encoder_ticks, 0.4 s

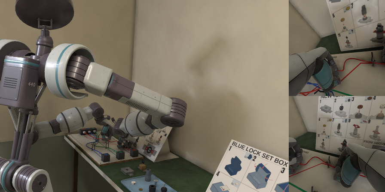R joints 73 50 -99 112 12 -56 133, 637 -121 815, 19 48 -85, 86 -50 -9, 0, tips 24 48 134, 28 65 136, 9 56 79. L joints 37 14 -33 97 9 -81 34, 694 37 816, -9 -3 -100, -100 2 9, 0, tips 25 -47 134, 28 -64 135, 9 -56 79. Torso joints 540. Base. Camera -975 -980 1481, 90 41 -17, 42 -91 6
2877,2616,925,3320,2185,1409,3567,0,24,48,134,28,65,136,9,56,79,2468,2205,1672,3151,2149,1124,2435,0,25,-47,134,28,-64,135,9,-56,79,540,0,0,2048

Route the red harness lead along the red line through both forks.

2878,2615,925,3320,2186,1410,3566,0,25,56,130,29,57,132,9,56,79,2466,2196,1683,3144,2135,1120,2462,0,25,-54,130,30,-58,132,9,-56,79,540,0,0,2048
